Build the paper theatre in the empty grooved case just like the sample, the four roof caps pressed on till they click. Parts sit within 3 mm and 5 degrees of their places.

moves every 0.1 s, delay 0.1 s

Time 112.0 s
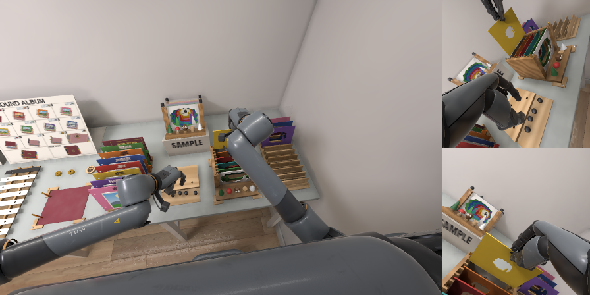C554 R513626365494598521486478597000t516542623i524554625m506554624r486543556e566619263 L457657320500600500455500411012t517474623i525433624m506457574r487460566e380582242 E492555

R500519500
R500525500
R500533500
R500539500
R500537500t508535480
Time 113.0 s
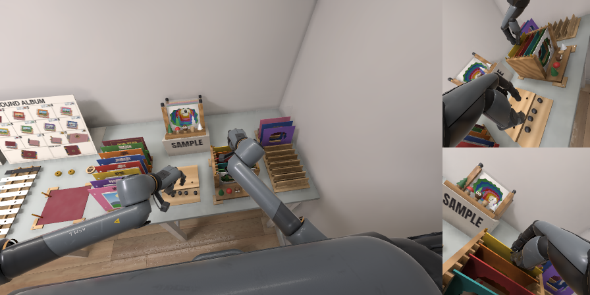C554 R513654365494598521486478597000t516542623i524553625m506554624r486543556e566620255 L457657320500600500455500411012t517474623i525433624m506457574r487460566e380582242 E492555

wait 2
Rt504519492i499488495m500491495
R500499500t499500500i500499500m500499500
Rt500499500i500501500m500501500
R500498500t500499500i500502500m500502500
R501492500499500500500t500499499i500502499m500502499
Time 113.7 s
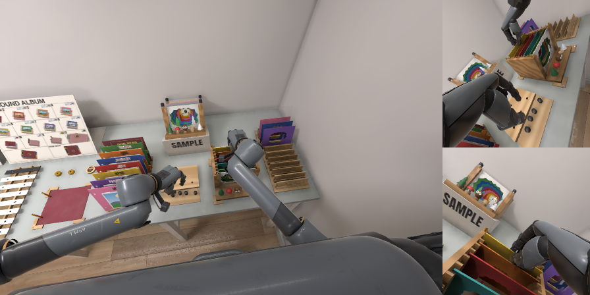C554 R513654365493598521486478597000t516539623i524555625m506555625r486543556e566620255 L457657320500600500455500411012t517474623i525433624m506457574r487460566e380582242 E492555

R504485501497500499500t500498499i500503499m500503499
R511482504492500498500t500494500i501507500m500506500r500499504
R518483508488500498500t501494501i501506500r500498506
R527486515484500497500i500504500m500503501r500498508
R534490521483500496500
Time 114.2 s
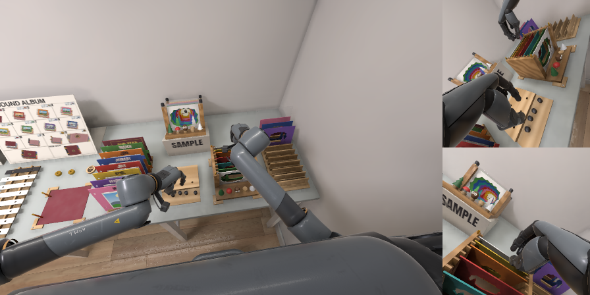C554 R518647366495599511485489598010t516534623i525561625m506561624r487541560e568619261 L457657320500600500455500411012t517474623i525433624m506457574r487460566e381582243 E492555

R539493527483500495500t500499500r500500504
R542496530485500495500
R544498530489500497500i500499500
R546501528493500498500r500500501
R546504526499500498500
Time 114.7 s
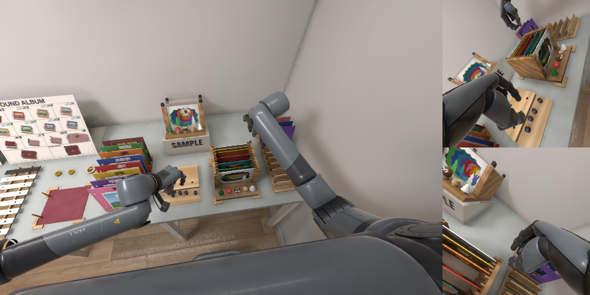C554 R539644379502599483485517597013t517532623i525562624m506562625r487541566e572611281 L457657320500600500455500411012t517474623i525433624m506457574r487460566e381582242 E492555

R545507525504500499500
R545510524509500501500
R544511524512500502500
R540512520511500502500
R535514516510500501500
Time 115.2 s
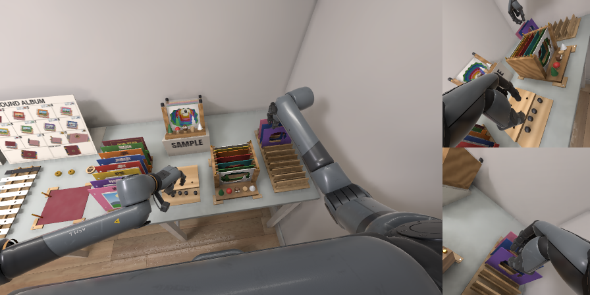C554 R563647393502600491485509598013t517532623i525561624m506561625r487540567e579606286 L457657320500600500455500411012t517474623i525433624m506457574r487460566e381582242 E492555

R522517508507500500500
R510519500
R502518496
R500514496501500500500
R500509497
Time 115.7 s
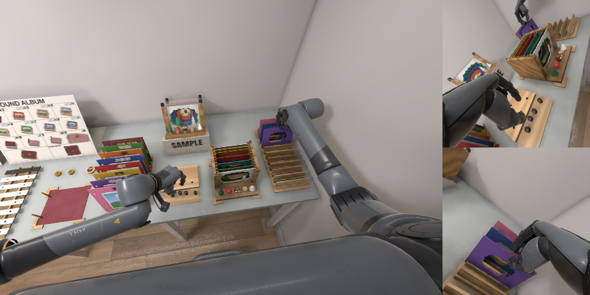C554 R573656397501600500485500599013t517532623i525561624m506561625r487540567e581606284 L457657320500600500455500411012t517474623i525433624m506457574r487460566e380582242 E492555

hold
hold
hold
hold
R500501499t500504500i500496500m500495500
R500502499
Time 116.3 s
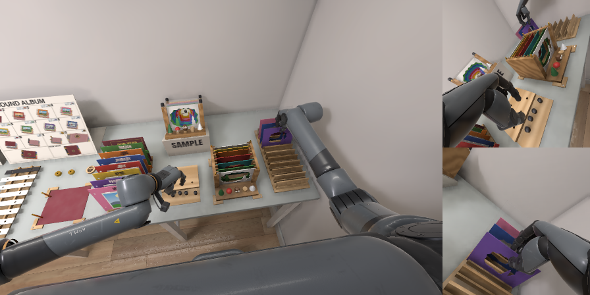C554 R573658396500600501485499599013t517532623i525561624m506561625r487540567e581607283 L457657320500600500455500411012t517474623i525433624m506457574r487460566e381582242 E492555

Rt500504500i500496500m500495500
Rt500504500i500495500m500495500
Rt500504500m500495500
Rt500504500i500495500m500495500
Rt500501500i500499500m500499500
